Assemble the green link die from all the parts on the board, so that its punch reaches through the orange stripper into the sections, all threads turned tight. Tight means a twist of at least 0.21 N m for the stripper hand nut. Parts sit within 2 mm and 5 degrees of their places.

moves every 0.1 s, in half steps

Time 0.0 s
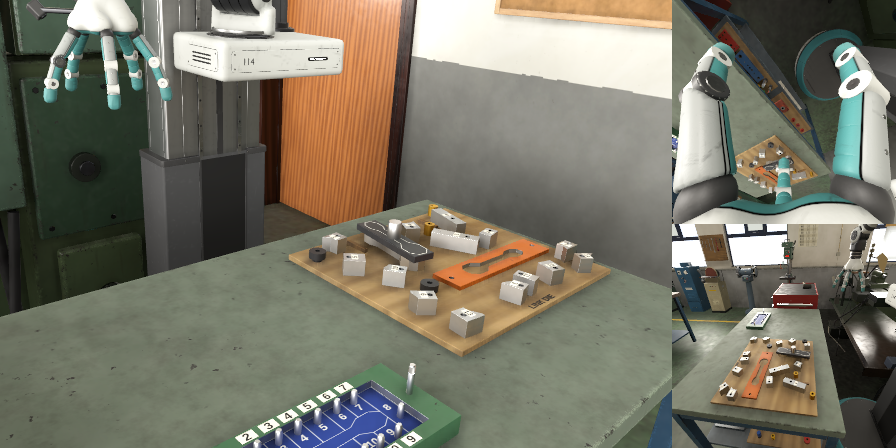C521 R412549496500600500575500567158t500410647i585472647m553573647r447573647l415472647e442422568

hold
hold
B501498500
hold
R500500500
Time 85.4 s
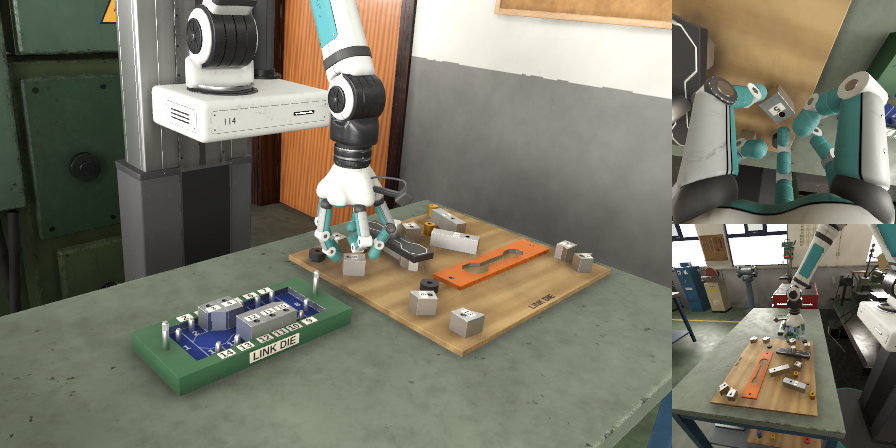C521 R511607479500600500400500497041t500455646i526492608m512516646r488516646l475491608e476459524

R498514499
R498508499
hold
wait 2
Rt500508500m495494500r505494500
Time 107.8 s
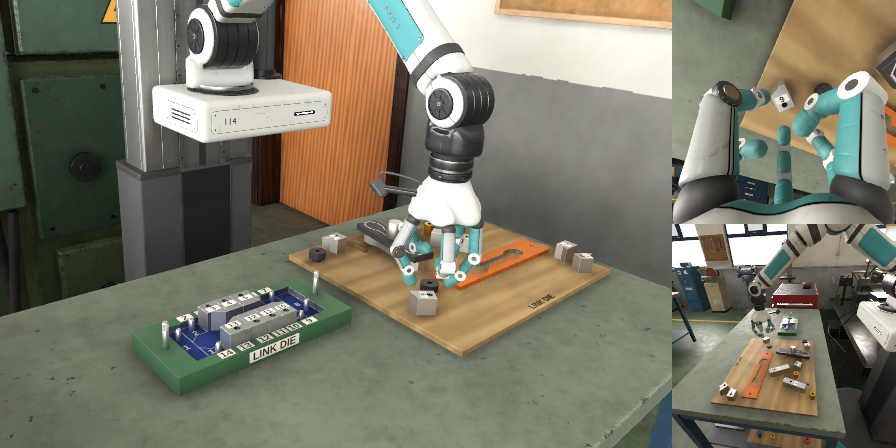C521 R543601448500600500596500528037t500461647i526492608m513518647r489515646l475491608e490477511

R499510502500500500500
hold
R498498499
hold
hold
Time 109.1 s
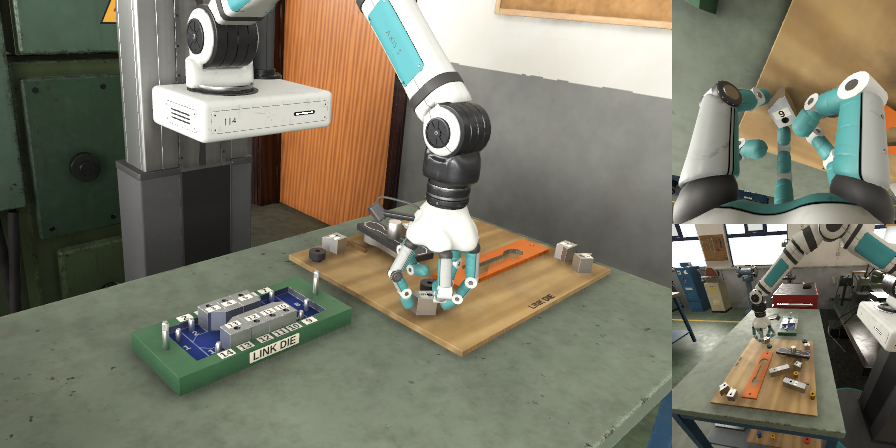C521 R543610448500600500596500528037t500461647i526492608m513518647r489515646l475491608e492482508

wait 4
R496498498
hold
hold
R497498501
hold
Rt500508500m495494500r505494500
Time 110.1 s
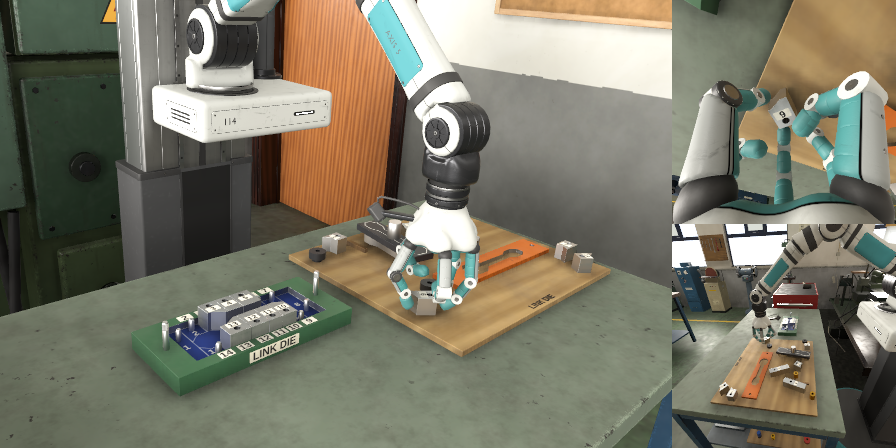C521 R543610447500600500596500528037t500462647i526492608m513518647r489515647l475491608e492482508

hold
Rm496494500r505494499
Rr502497500
Rt500503500m498495499r503495499
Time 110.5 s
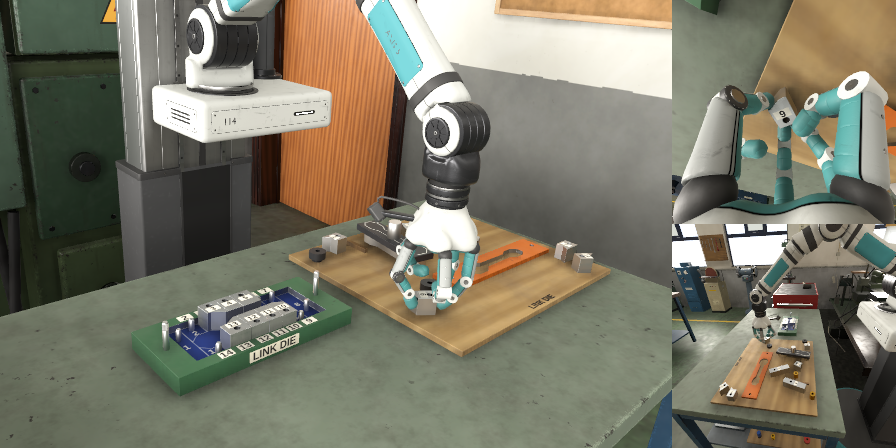C521 R543610447500600500596500528025t500468647i526492608m509513648r493510647l475491608e492482508

Rt500505499m497494498r503493498
Rt500507498m496493497r504491497
Rt500509497m496492496r504491496
Rt500510496m496493495r503491495
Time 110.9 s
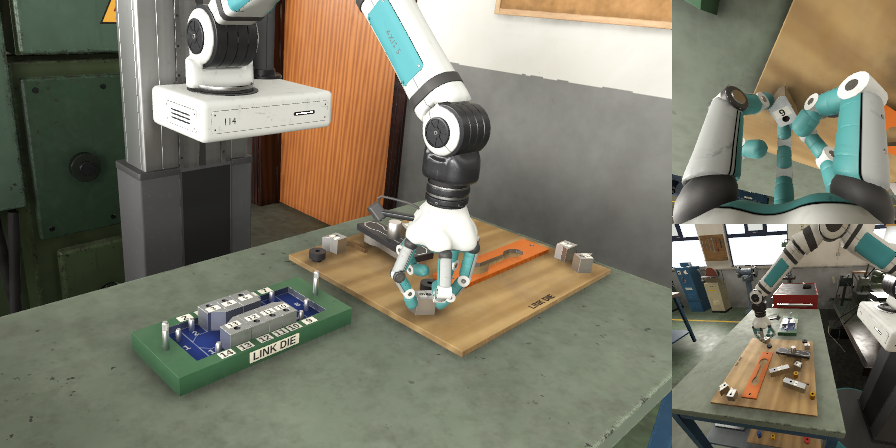C521 R543610447500600500596500528021t500468648i526492608m508511647r495508648l475491608e492482508

Rt500512495m497495495r501493495
hold
hold
R497488501
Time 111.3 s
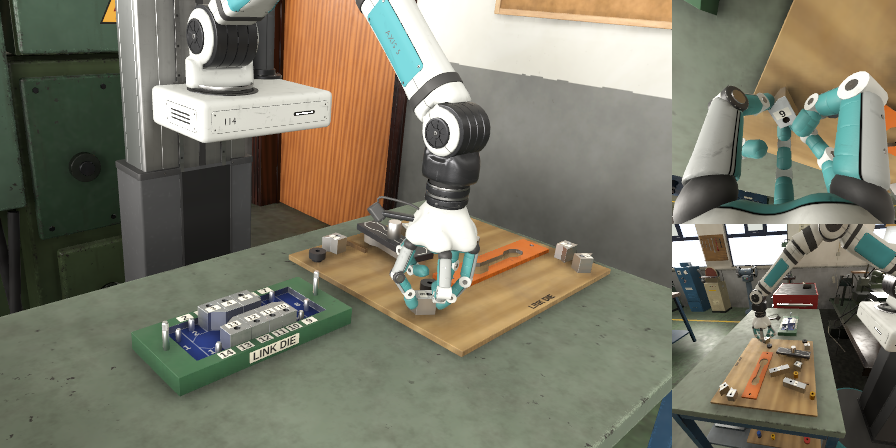C521 R543610447500600500596500528022t500469647i526492608m508512646r494509647l475491608e492482508

R496474500
R487452499500510500500
R474438500500526500500
R457440499500554500500
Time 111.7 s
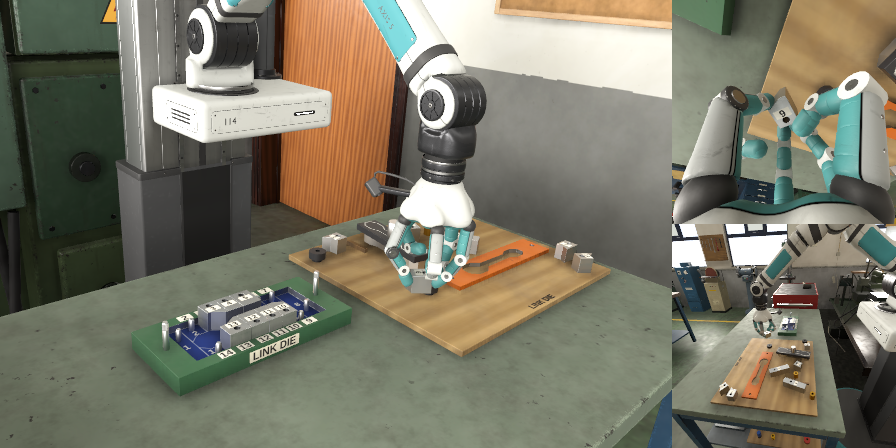C521 R539599447500600500599500514022t500469647i526492608m508512646r494509647l475491608e489477511

R445454497500582500500
R447468497500596500500
R451480499500598500500
R455486499500598500500
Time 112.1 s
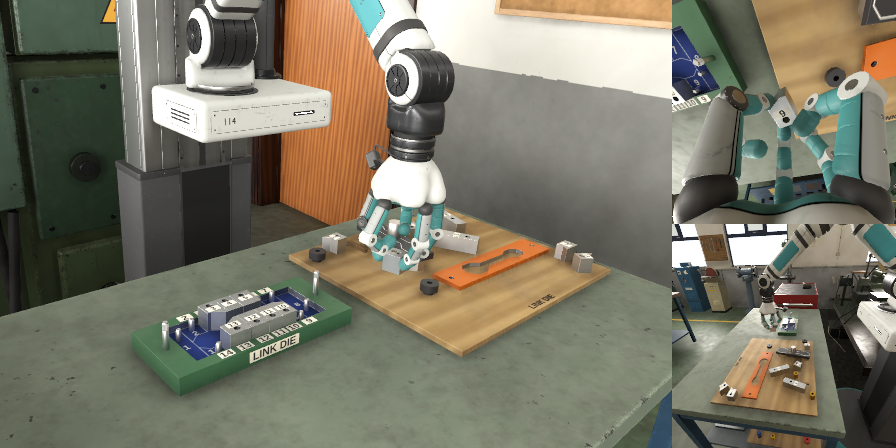C521 R528594447500600500583500445022t500469647i526492608m508512646r494509647l475491608e482470513

R455488499500600500500
R454490501502600501500
R453492498502598501500
R453494498500598500500
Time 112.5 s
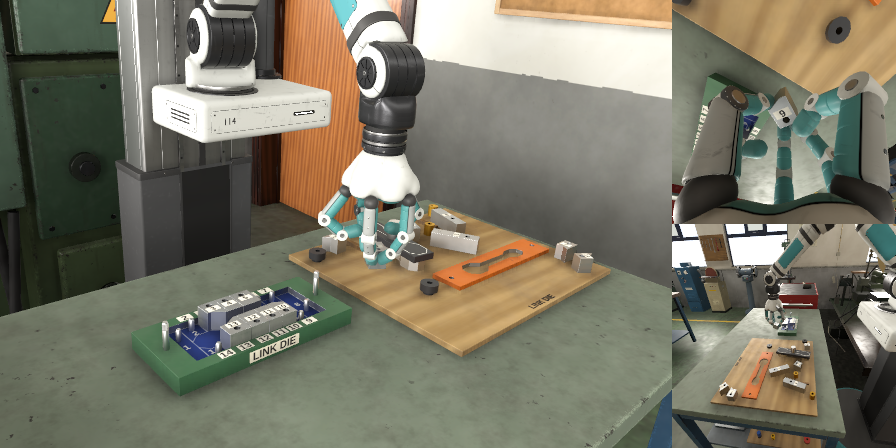C521 R518592446500600500522500403022t500469647i526492608m508512646r494509647l475491608e477466514

R452494500500600500500
R455494499500600500500
R455498499500600500500
R455498499500600500500
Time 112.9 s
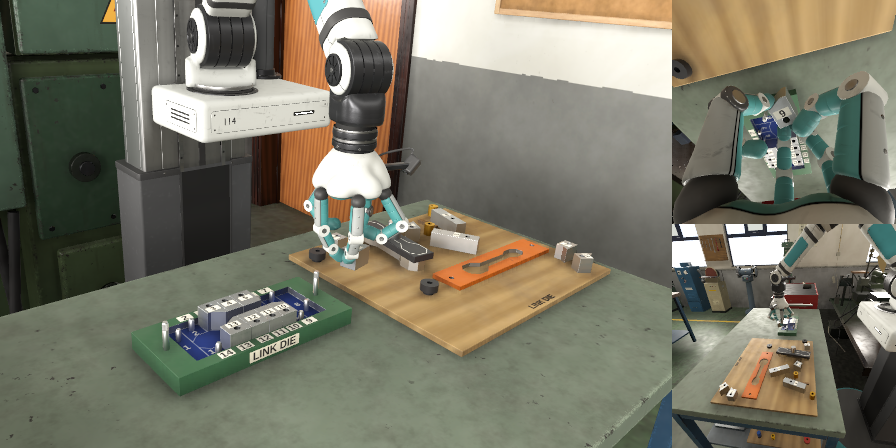C521 R508592446500600500448500414022t500469647i526492608m508512646r494509647l475491608e472464515

R452498500500598500500
R454498501500598500500
R454500501500600500500
R455500499500600500500
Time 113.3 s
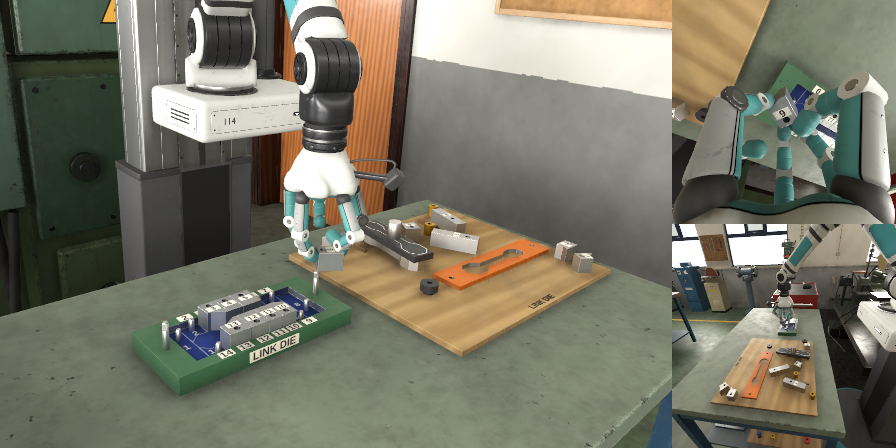C521 R498592446500600500404500474022t500469647i526492608m508512646r494509647l475491608e468462515

R451500499500600500500
R444502499500600500500
R437508500500596500500
R435516499499574502500
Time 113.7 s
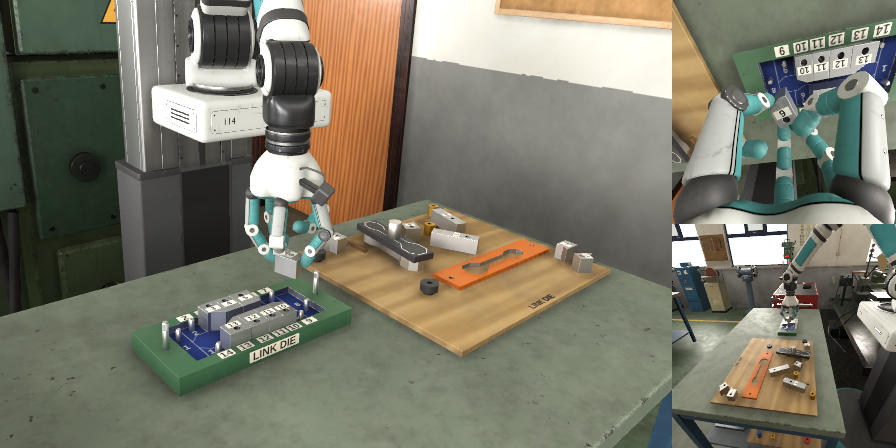C521 R486594445500600500411500545022t500469647i526492608m508512646r494509647l475491608e463461515

R438522498499550502500
R460524498500526500500
R482520501500510500500
R495510502
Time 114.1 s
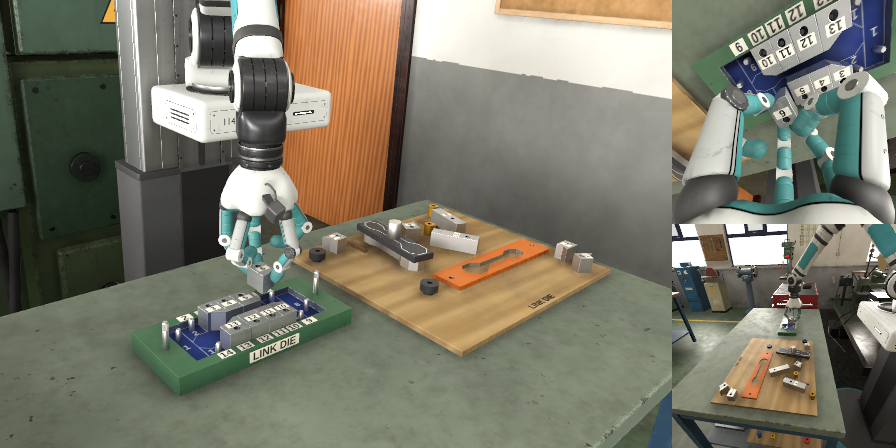C521 R479599445500600500420500560022t500469647i526492608m508512646r494509647l475491608e460462512

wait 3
R499498502
hold
R501498503
hold
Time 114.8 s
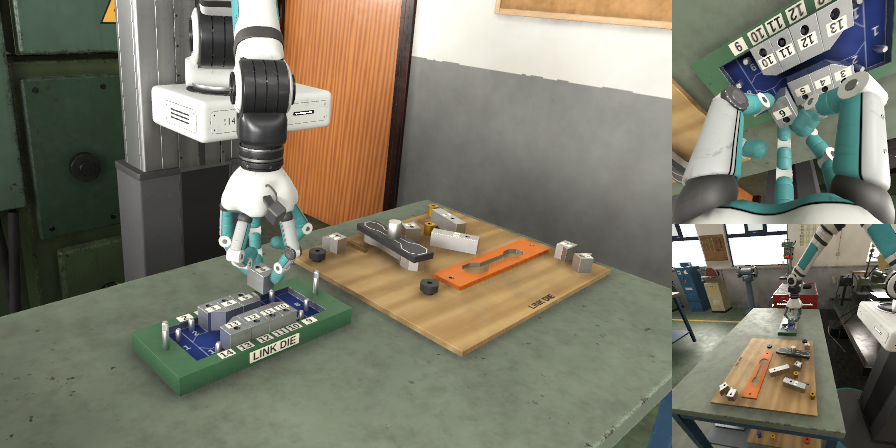C521 R479600445500600500420500560022t500469647i526492608m508512646r494509647l475491608e460462512

R499498502
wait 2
R499500502499502497500
R501504503497506497500
R500506504495508496500
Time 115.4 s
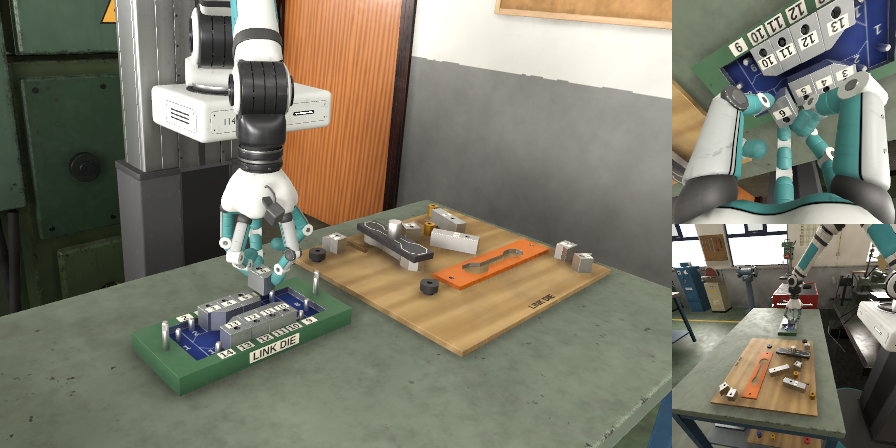C521 R479600445501600499421501562022t500469647i526492608m508512646r494509647l475491608e460462512

R499508502
R498508499
R496508498
R496508500
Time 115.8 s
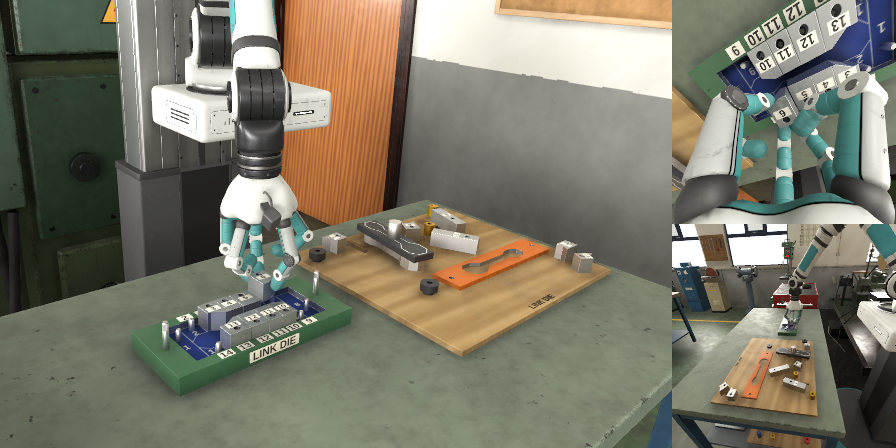C521 R479603445502600498422503563022t500469647i526492608m508512646r494509647l475491608e460463511

R497508501
R499508502
R499508502
R500506500
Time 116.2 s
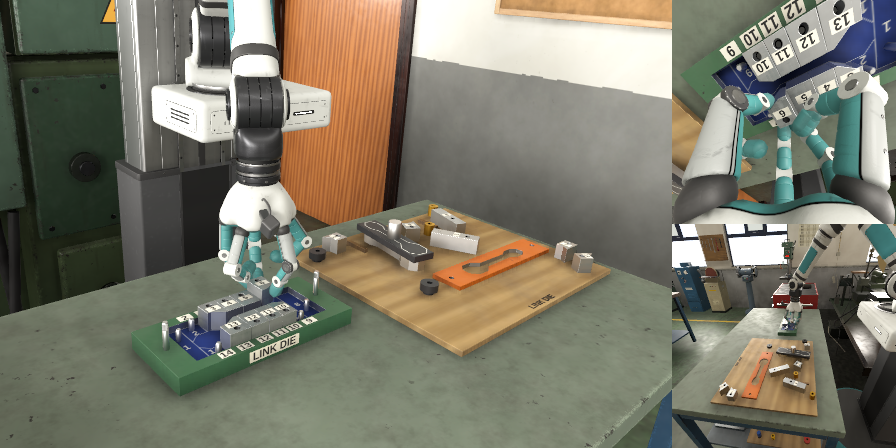C521 R479605445502600498422503563022t500469647i526492608m508512646r494509647l475491608e460464509

R499506502
R499506502
R499508502
R499508502
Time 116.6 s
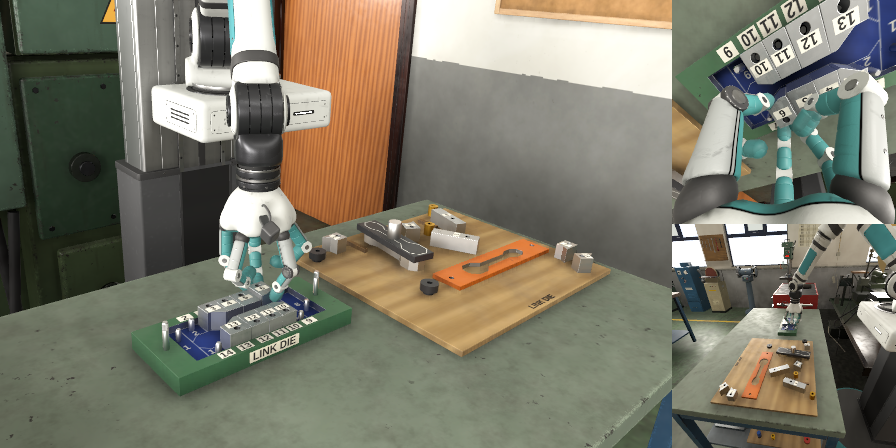C521 R479607445502600498422503563022t500469647i526492608m508512646r494509647l475491608e461465508

R499506502
R497504501
hold
Rt500501500m501500501r500499500
Rt500502499m501500502r501499500
